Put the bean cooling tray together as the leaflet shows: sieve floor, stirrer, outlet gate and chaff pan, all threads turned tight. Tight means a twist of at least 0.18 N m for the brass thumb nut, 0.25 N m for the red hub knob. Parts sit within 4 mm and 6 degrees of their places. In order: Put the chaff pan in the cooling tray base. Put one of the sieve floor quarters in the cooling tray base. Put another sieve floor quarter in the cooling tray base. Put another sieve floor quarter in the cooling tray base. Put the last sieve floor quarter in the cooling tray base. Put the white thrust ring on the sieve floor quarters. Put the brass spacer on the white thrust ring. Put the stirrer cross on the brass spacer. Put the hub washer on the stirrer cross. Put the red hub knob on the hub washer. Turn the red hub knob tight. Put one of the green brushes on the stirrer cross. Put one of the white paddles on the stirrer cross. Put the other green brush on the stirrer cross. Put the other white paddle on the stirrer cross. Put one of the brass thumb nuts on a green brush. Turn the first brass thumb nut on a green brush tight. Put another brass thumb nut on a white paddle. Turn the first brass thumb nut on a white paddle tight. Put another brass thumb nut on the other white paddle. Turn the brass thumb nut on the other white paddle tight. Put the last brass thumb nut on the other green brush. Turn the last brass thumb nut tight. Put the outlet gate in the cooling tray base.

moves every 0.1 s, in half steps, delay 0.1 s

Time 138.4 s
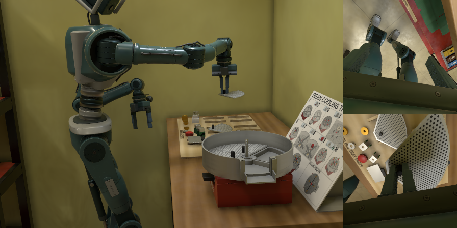C514 R552582683500600500600500491011e515532618 L454627711507597477568479429110e378595726

hold
hold
hold
hold
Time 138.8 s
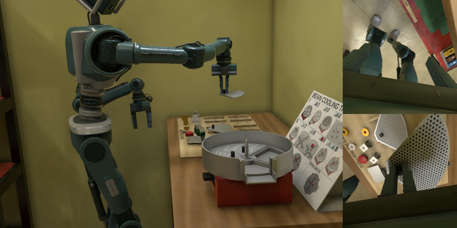C514 R552582684500600500600500491011e515532618 L454627711507597477568479430110e378595727

R500498478
R502498454500498500500
R506498421500496500500
R505498397500494500500
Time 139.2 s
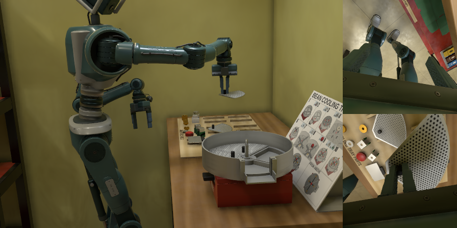C514 R552582677500600500600500492011e516533609 L454628711507597477568479430110e378595727

R507498381500492500500
R508496377498492501500
R507496375498494501500
R505498376498494501500
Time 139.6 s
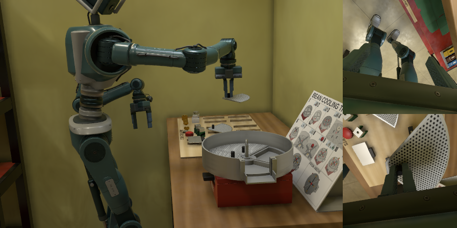C514 R554581649500600500600500498011e513533586 L454628711507597477568479430110e378595726

R505498376500492500500
R507496375500492500500
R508496377500494500500
R508498377498494501500
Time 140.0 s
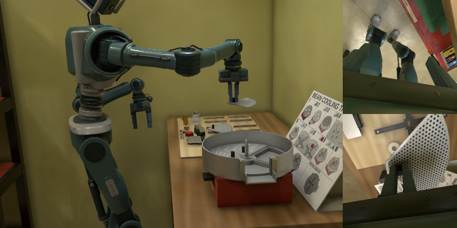C514 R555581626500600500600500503011e505532567 L454628711507597477568479430110e378595726

R505498376498494501500
R505496376498494501500
R507496375500492500500
R508496377500492500500
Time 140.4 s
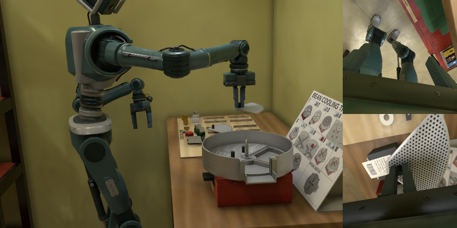C514 R557580600500600500600500508011e495530554 L454628711507597477568479430110e378595726

R507498375500494500500
R506498377498494501500
R507496375497494499500
R508496377499492498500
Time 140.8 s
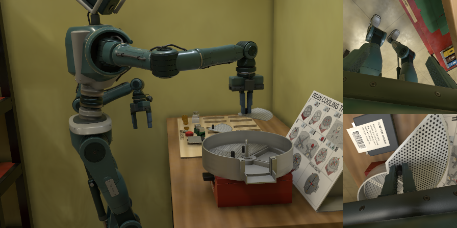C514 R558580574499600500599501513011e487529546 L454628711507597477568479430110e378595726

R506498377500492500500
R506502382498494501500
R507512390497494499500
R504524406499494498500
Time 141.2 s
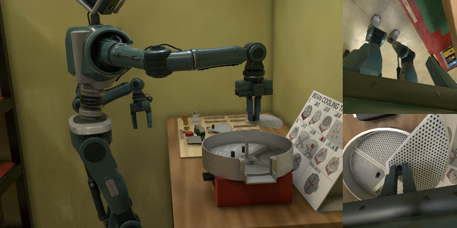C514 R560581548500600499598501518011e485528544 L454628711507597477568479430110e378595726

R503536437
R503540469
R503526490
hold
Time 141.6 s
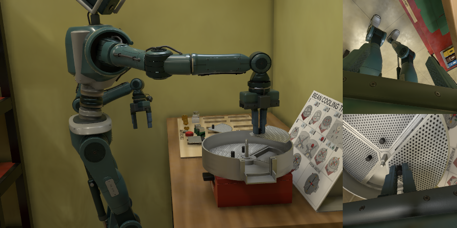C514 R561588536500600499598500520011e486530545 L454628711507597477568479430110e378595726

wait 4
R501498502
hold
hold
hold
R501506502500498500500
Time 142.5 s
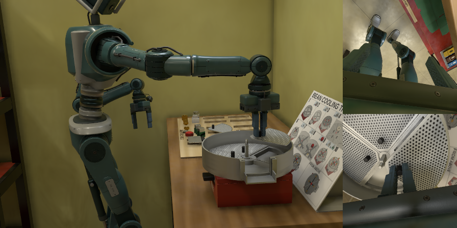C514 R561588537500600499598500520011e486530545 L454628711507597477568479430110e378595727

R499514503
R498520501
R499522498
R502532499
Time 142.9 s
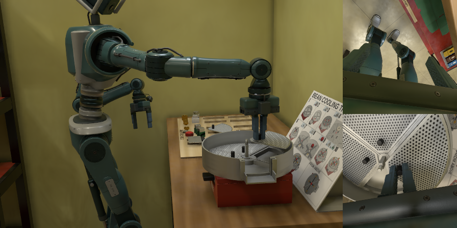C514 R561593537500600499598500521011e486531545 L454628711507597477568479430110e378595727

R503540501
R503538501
R502532499
R502524499
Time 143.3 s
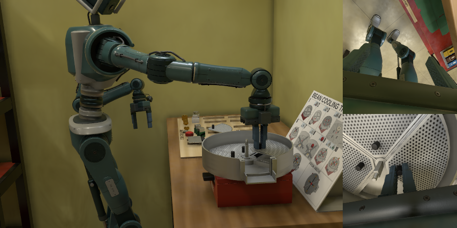C514 R561600537500600499598500521011e487534547 L454628711507597477568479430110e378595726

R502518499
R502514499
R500512500
R500508500
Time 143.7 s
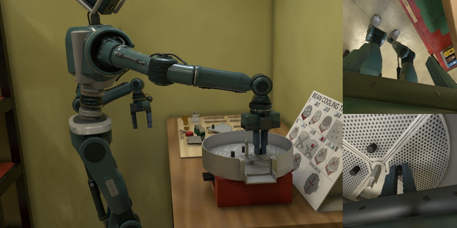C514 R561604537500600499598500521011e488535548 L454628711507597477568479430110e378595726

hold
hold
R500500500500500500512
hold
hold
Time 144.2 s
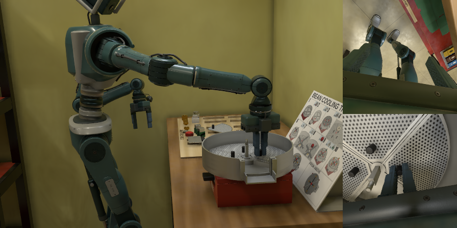C514 R561604537500600500598500521017e488535548 L454628711507597477568479430110e378595726

hold
hold
hold
R500476500
R500450500
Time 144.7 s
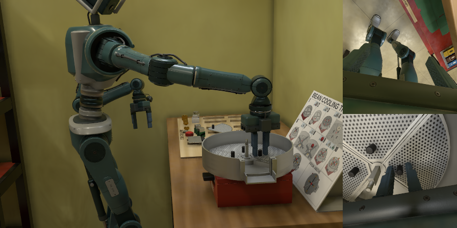C514 R561603537500600500598500521023e488535548 L454628711507597477568479430110e378595727

R501426502
R499416515500500500503
R496428555
R488452595e489480487
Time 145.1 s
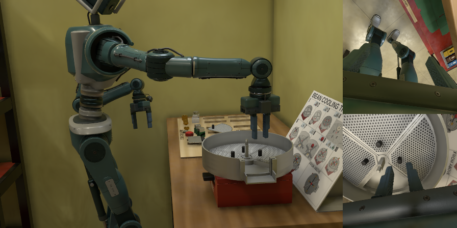C514 R561587541501600499598500521026e485530545 L454628711507597477568479430110e378595726

R485480622
R484498629
R483510633
R483512633503502501503
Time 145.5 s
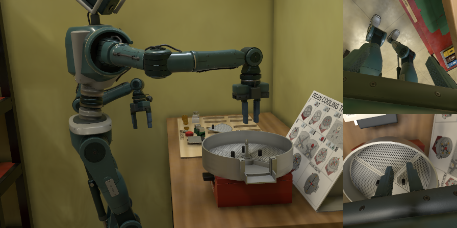C514 R557585571500600499598500521028e486529545 L454628711507597477568479430110e378595727

R482512631
R484512631
R485512632
R485514632500500500503e547510548
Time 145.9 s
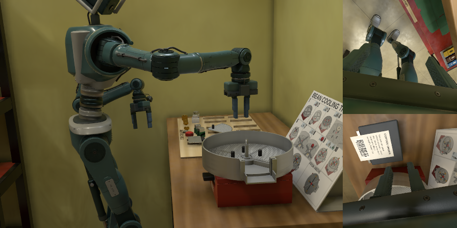C514 R554587599500600500598500520032e493532551 L454628711507597477568479430110e378595727

R482516631
R482518631
R484520629
R485522628502502499503
